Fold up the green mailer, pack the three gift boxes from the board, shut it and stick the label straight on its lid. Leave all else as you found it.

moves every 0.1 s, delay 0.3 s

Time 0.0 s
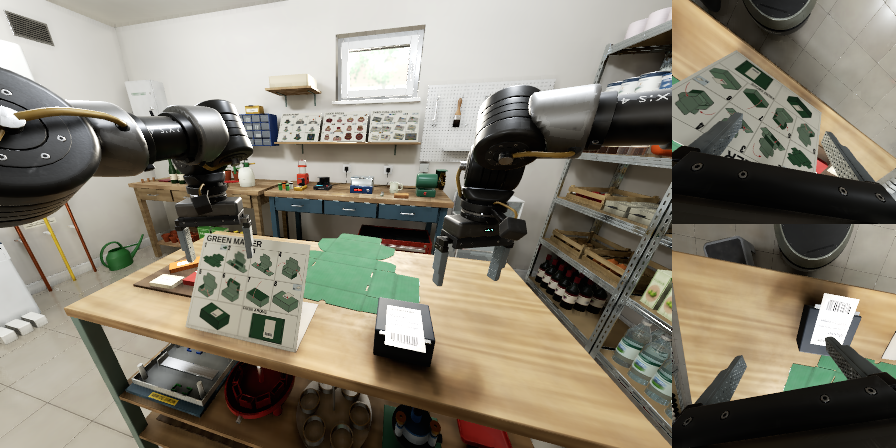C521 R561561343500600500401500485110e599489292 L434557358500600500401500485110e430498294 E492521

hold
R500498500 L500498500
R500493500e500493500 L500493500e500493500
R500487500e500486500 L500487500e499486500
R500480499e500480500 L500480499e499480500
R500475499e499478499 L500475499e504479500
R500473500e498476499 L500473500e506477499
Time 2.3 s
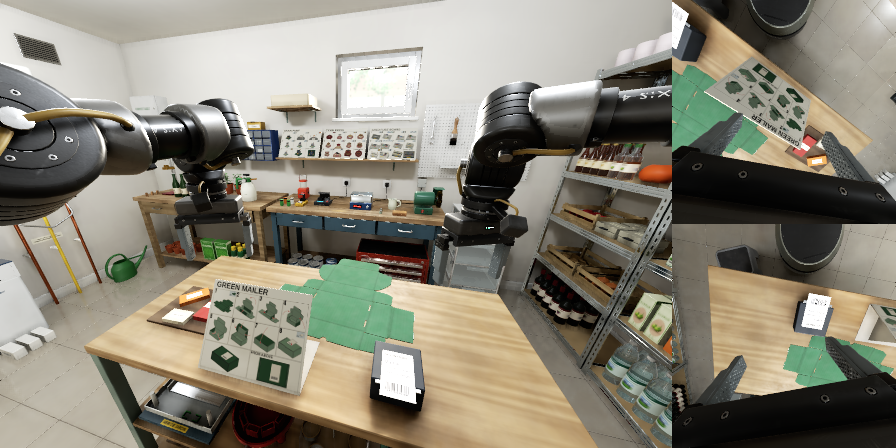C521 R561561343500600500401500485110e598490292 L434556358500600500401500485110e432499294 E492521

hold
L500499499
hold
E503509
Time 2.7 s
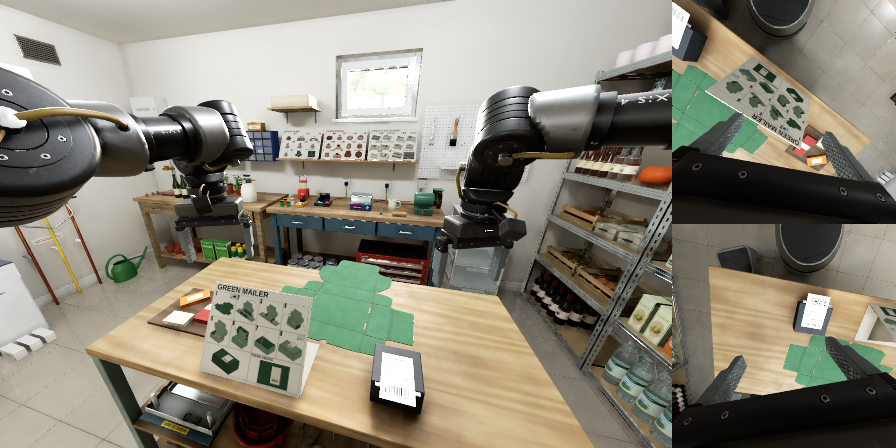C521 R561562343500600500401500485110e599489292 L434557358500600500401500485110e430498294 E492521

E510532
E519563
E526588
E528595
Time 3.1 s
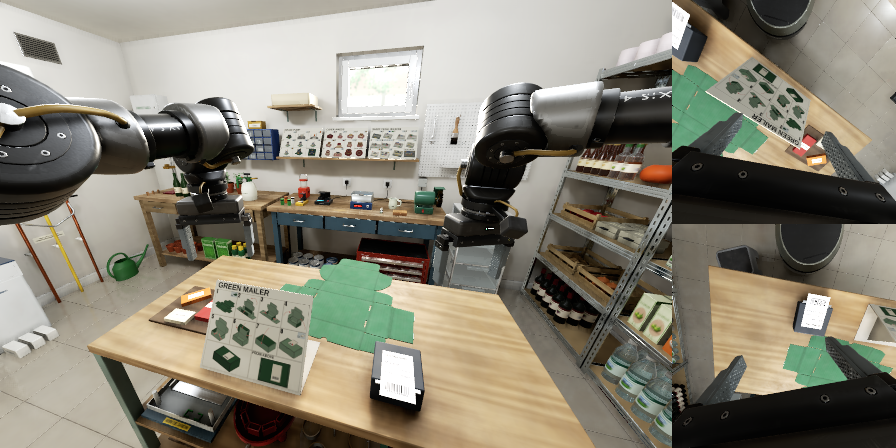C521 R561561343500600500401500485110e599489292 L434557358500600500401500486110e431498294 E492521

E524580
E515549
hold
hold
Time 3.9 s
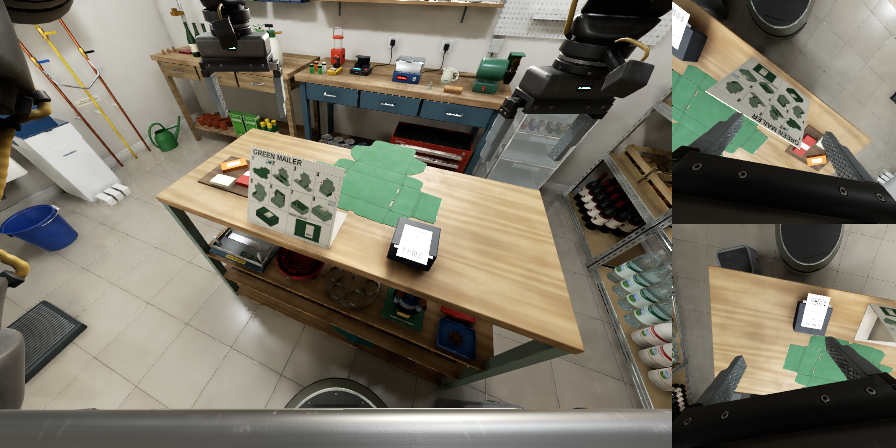C549 R577551338500600500400500500110e607479282 L454546371500600500400500500110e441487309 E500549

B500500502
B500500511
B500500527
R498499500 L497500500 B500500544
R496499501 B500500557
B500500565
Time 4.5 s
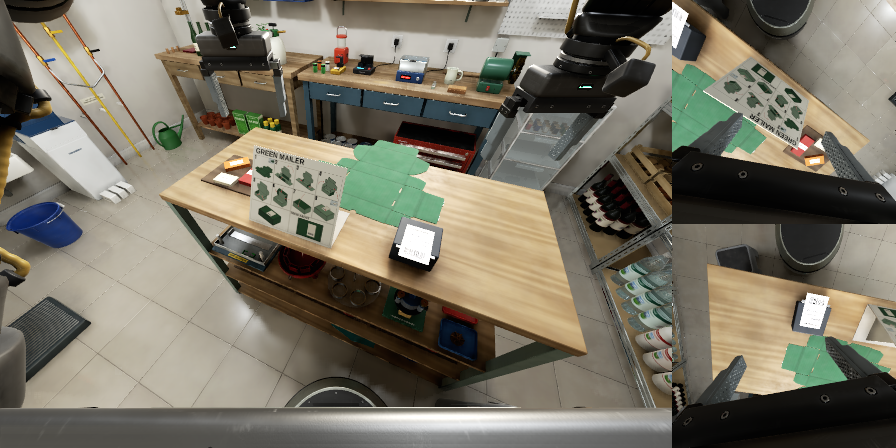C549 R577551338500600500400500500110e608479281 L454546371500600500400500500110e442487310 E500549

L498500499 B500500569
B500500566
B500500559
R501500499 B500500549
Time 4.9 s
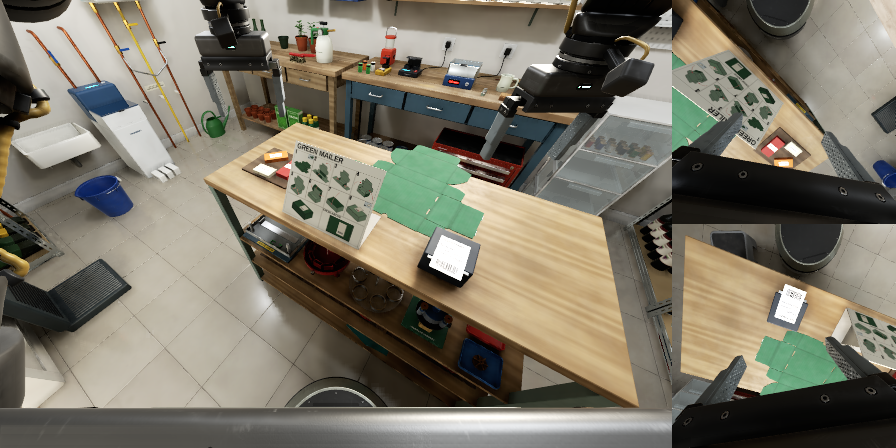C549 R577551338500600500400500500110e609479279 L454546371500600500400500500110e444487310 E500549

B500500533
L502500500 B500500517
R503500499 B506500505
L504499500 B518500500
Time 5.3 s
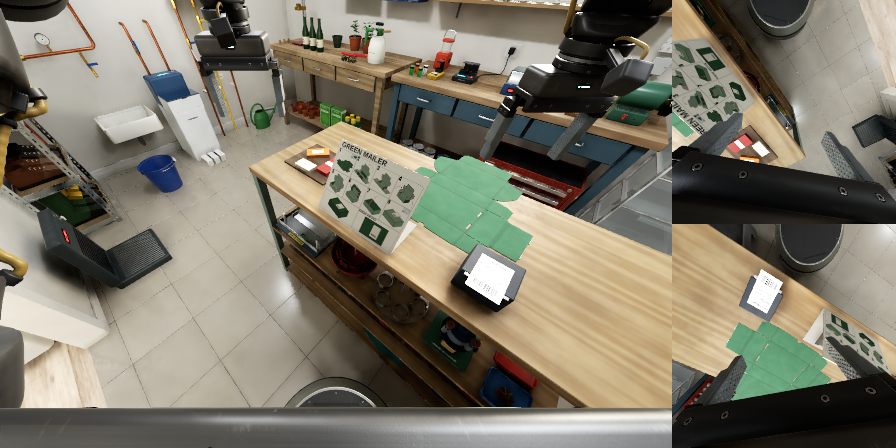C549 R577550338500600500400500500110e608479281 L454546371500600500400500500110e442487310 E500549

L502500502 B530500499
B531500499
B521500500
hold
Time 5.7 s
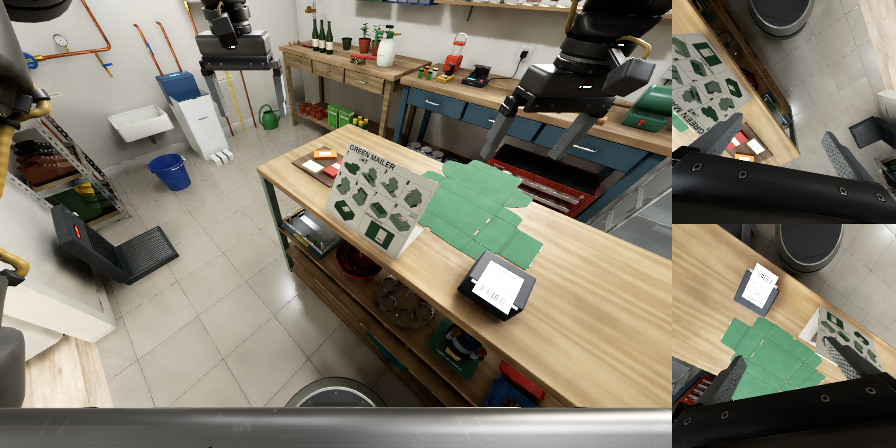C549 R577550338500600501400500500110e607479283 L454545372500600501400500500110e441488309 E500549

B502500500
hold
B502500500
B504500500
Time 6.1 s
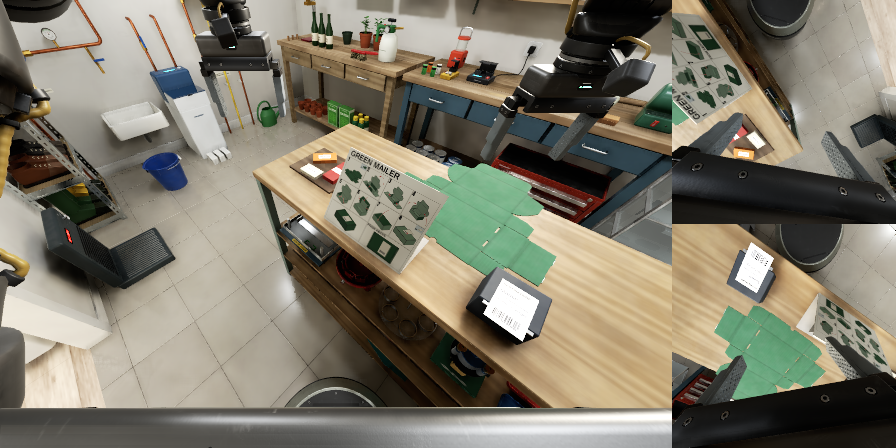C550 R578552337500600498400500500110e608478278 L454548371500600499400500500110e441487304 E500549

B506500500
B507500500
B507500500
B507500500
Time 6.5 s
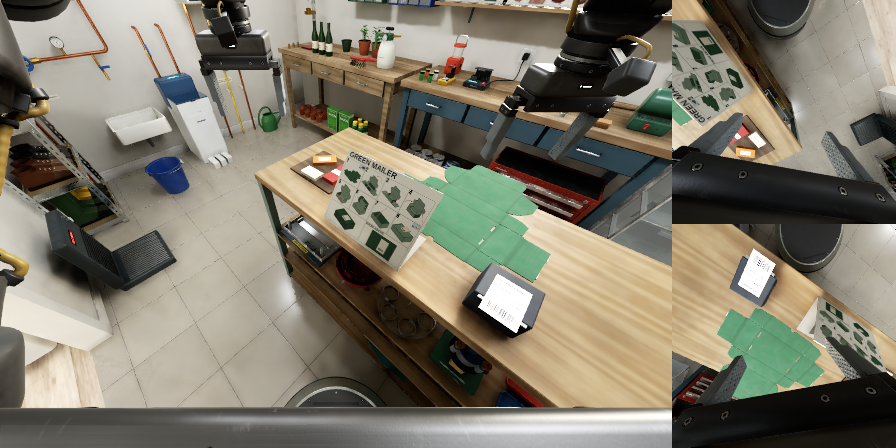C548 R577550338500600501400500500110e607479285 L454545372500600501400500500110e441487312 E500549

B508500500
B509500500
R500502504 B509500500
B510500500
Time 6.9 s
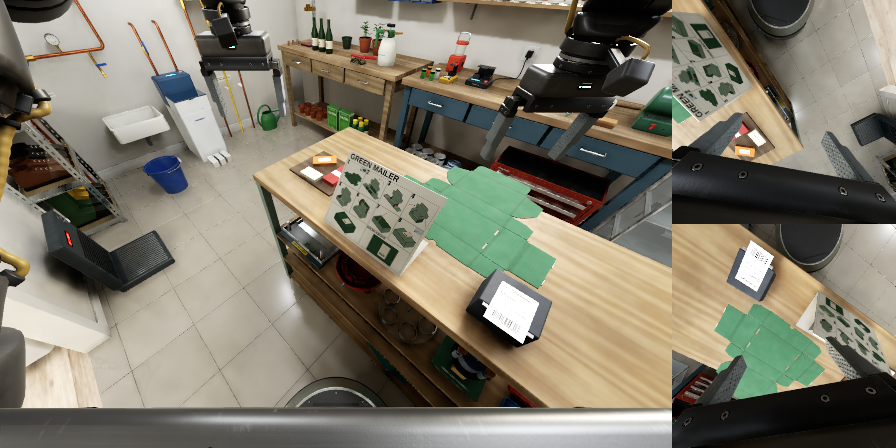C549 R577550338500600500400500500110e607479283 L454546371500600500400500500110e441488309 E500549

B511500500
B511500500
B511500500
B511500500
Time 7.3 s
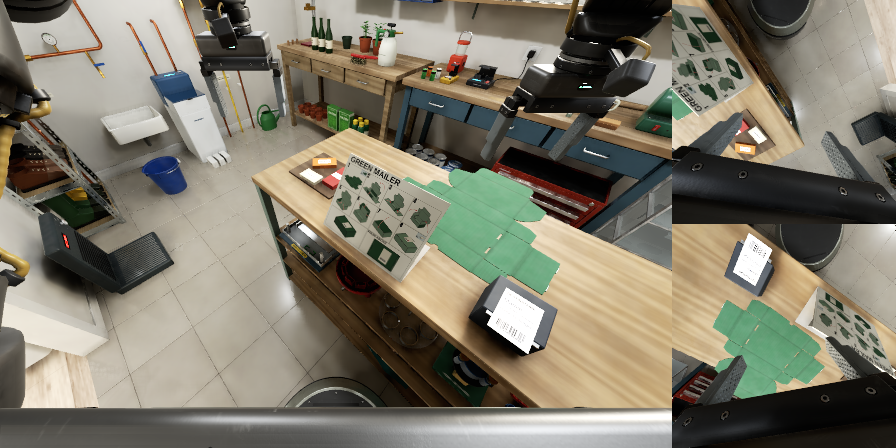C549 R578551338500600500400500500110e608479281 L454547371500600500400500500110e441487308 E500549

B511500500
B510500500
B510500500
B510500500
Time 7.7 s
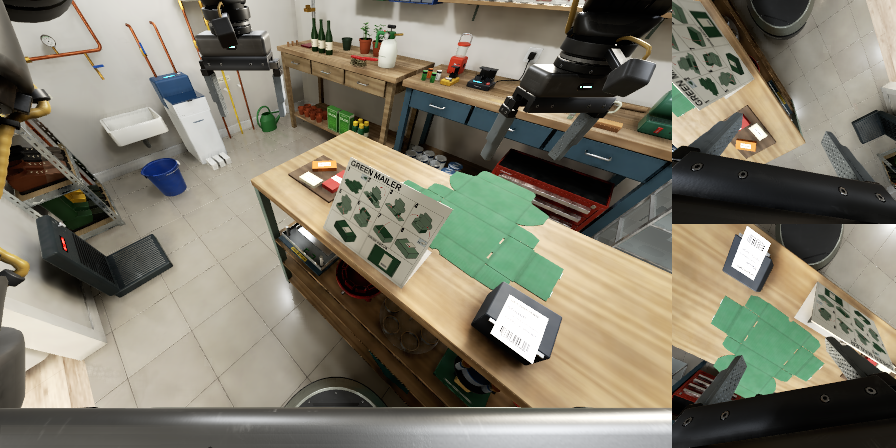C549 R578550338500600500400500500110e608479282 L454546371500600500400500500110e441487309 E500549

B510500500
B509500500
B508500500
B508500501
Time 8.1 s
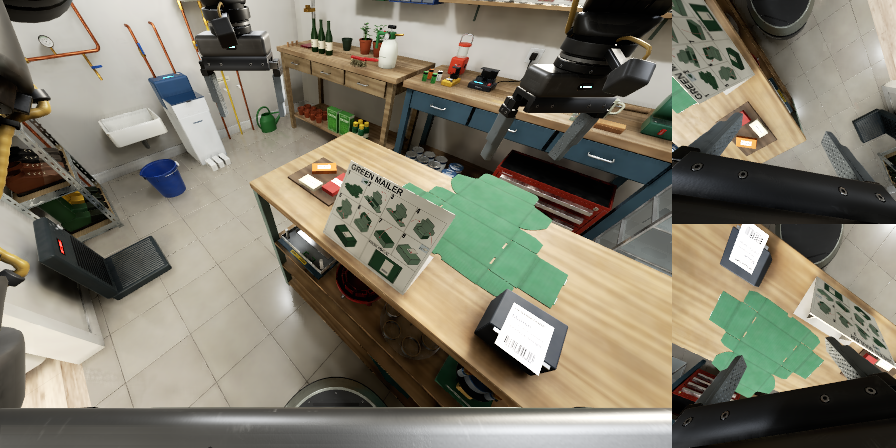C549 R578550338500600500400500500110e608479282 L454546371500600500400500500110e441487309 E500549

B507500501
B506500500
B505500500
B504500500
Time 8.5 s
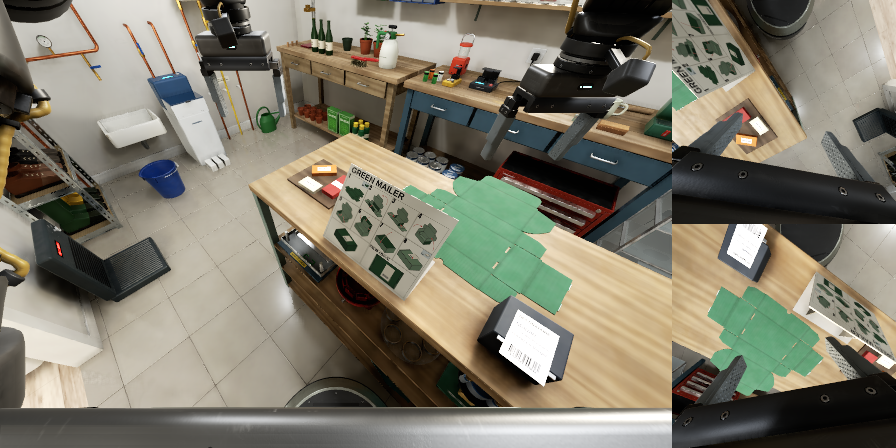C549 R578551338500600500400500500110e608479282 L454546371500600500400500500110e441487309 E500549

hold
B502500500
hold
hold
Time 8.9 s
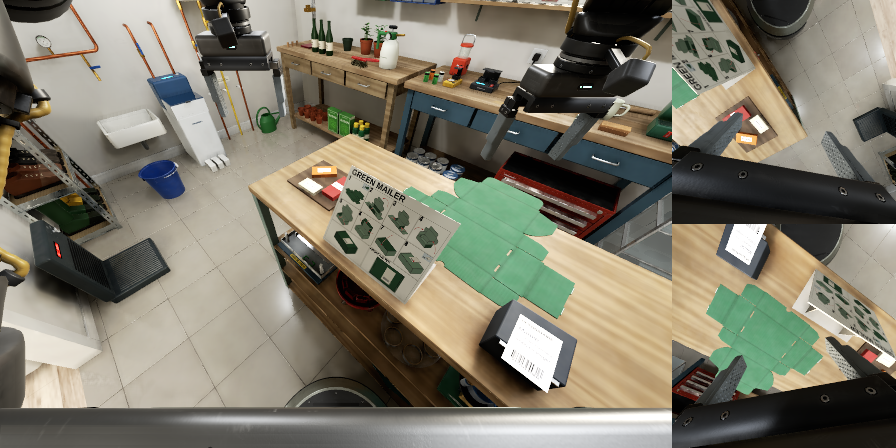C549 R578551338500600500400500500110e607479282 L454546371500600500400500500110e441487309 E500549

hold
hold
B501500500
B502500500
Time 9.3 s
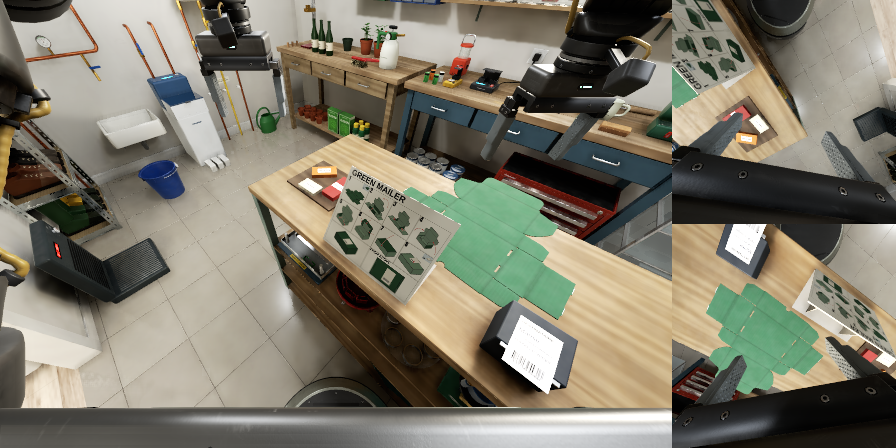C549 R578551338500600500400500500110e608479282 L454546371500600500400500500110e441487309 E500549

B503500500
hold
B503500500
hold
B503500500
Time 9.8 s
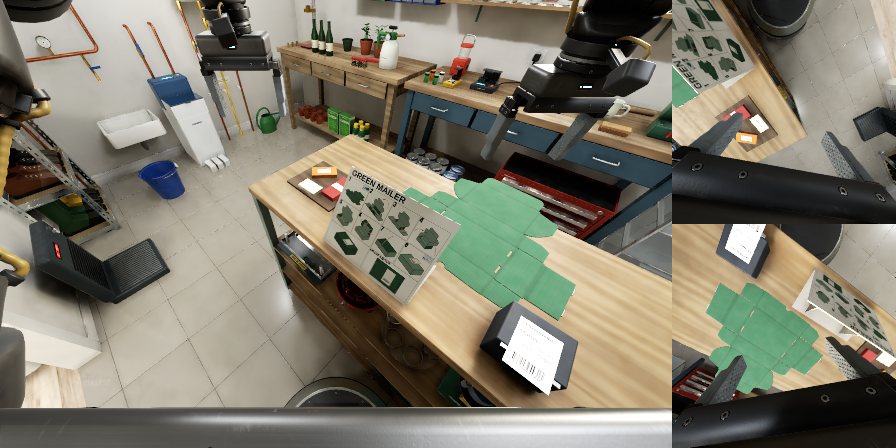C549 R578550338500600500400500500110e608479282 L454546371500600500400500500110e441487309 E500549

B504500500
B505500500
B504500500
B504500500
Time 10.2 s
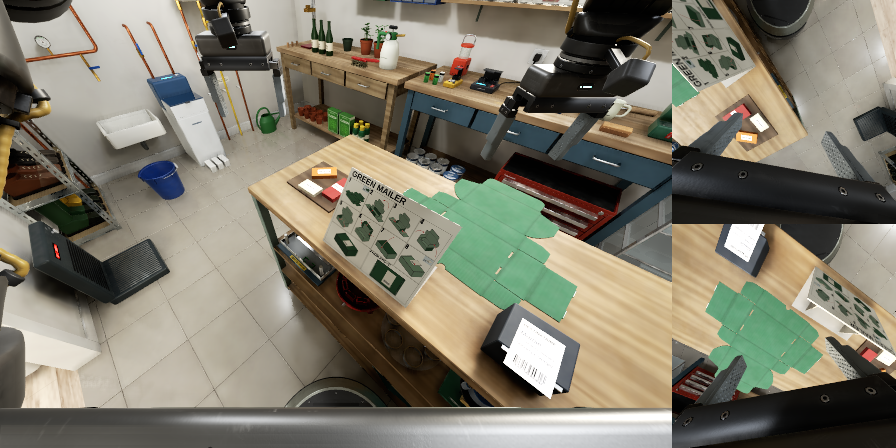C549 R578551338500600500400500500110e608479282 L454546371500600500400500500110e441487309 E500549

B505500500
B505500500
B505500500
B505500500
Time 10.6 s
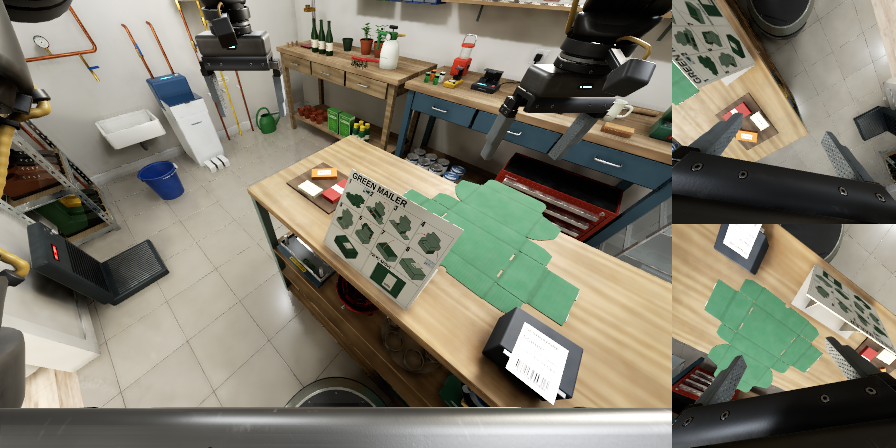C549 R578551338500600500400500500110e608479282 L454546371500600500400500500110e441487309 E500549

B505500500
B505500500
B506500500
B506500500
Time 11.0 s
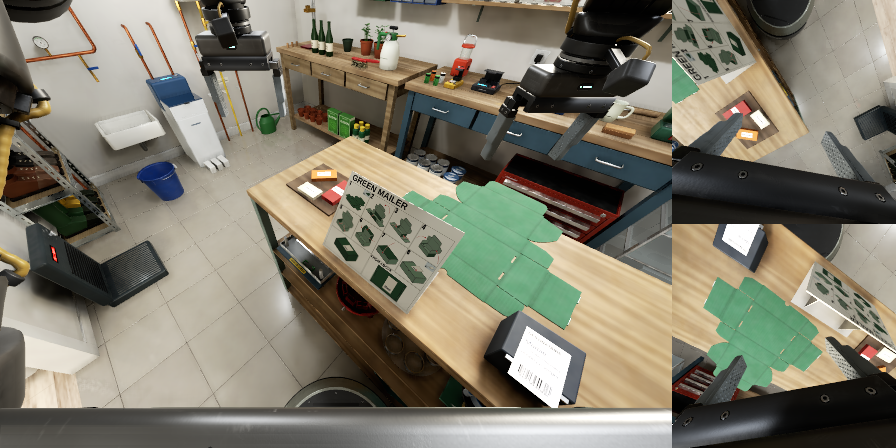C549 R578551338500600500400500500110e608479282 L454546371500600500400500500110e441487309 E500549

B506500500
B505500500
B505500500
B505500500
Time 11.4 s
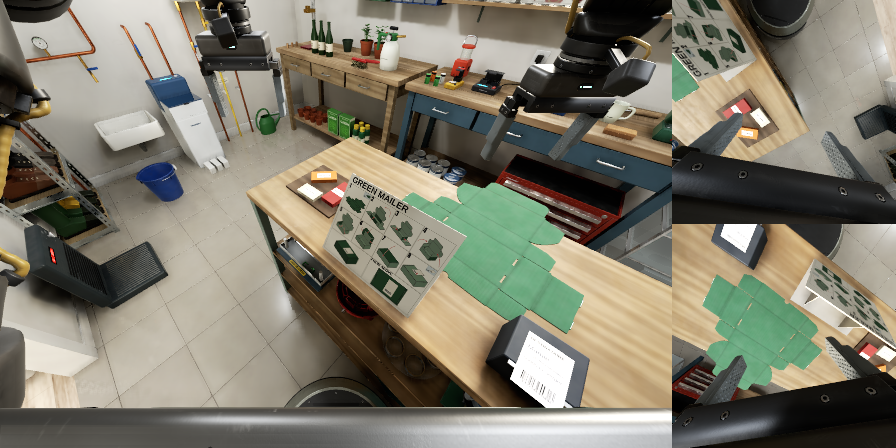C549 R578550338500600500400500500110e608479282 L454546371500600500400500500110e441487309 E500549

B506500500
B505500500
B505500500
B505500500
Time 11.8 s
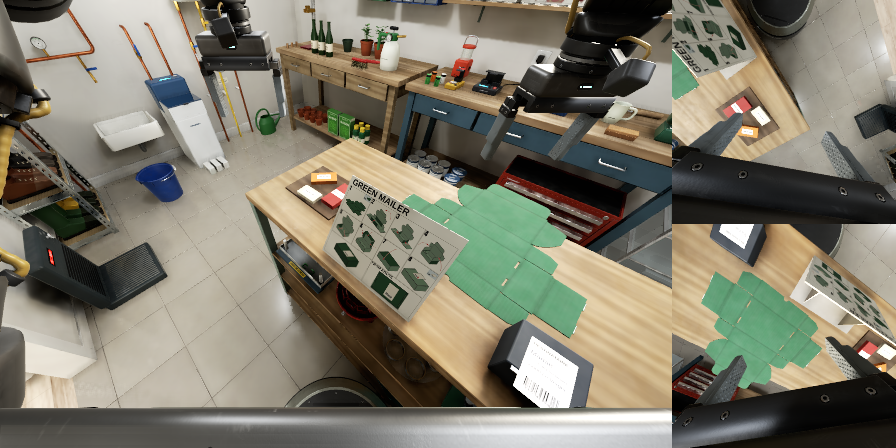C549 R578550338500600500400500500110e608479282 L454546371500600500400500500110e441487309 E500549

B505500500
B504500500
B504500500
B504500500
